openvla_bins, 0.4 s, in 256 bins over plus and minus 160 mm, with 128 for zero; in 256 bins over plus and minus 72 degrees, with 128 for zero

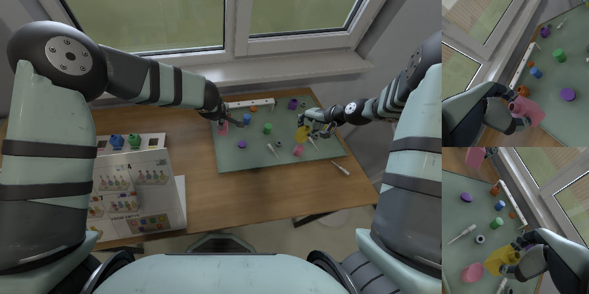R 312 -66 653, 1 53 85, -43 -76 49, 30, tips 13 16 105, 20 59 105, 6 59 105, -8 34 51. L 6 -89 648, 0 54 84, -22 82 -52, 31, tips 13 -17 104, 20 -60 105, 5 -60 105, -8 -33 51. Base. Head 0 57. Camera 1401, 0 -54 -84

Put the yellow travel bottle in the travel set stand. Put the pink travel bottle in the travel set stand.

57 110 120 128 128 128 50 128 128 128 128 128 128 128 128 128 128 128 127 105 108 105 128 122 120 49 128 128 128 128 128 128 128 128 128 128 128 126 128 128 128 128 128
